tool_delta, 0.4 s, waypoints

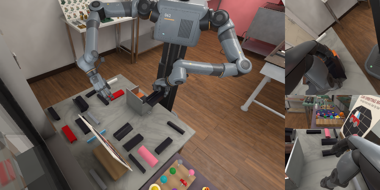R -157 675 716, 47 87 14, 27 1 -96, 71, tips 17 2 124, 28 90 125, 6 90 124, -13 40 67. L 157 692 755, 0 100 0, 70 0 -72, 52, tips 16 -12 123, 27 -81 125, 6 -81 125, -13 -42 57. Base. Camera 854, 4 69 72, 100 -6 0

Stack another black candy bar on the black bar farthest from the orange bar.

R500500500500500500499t500500500i500500500m500500500r500500500 L529433519500500501486t503469493i499516498m500516496r500500500 B500500500
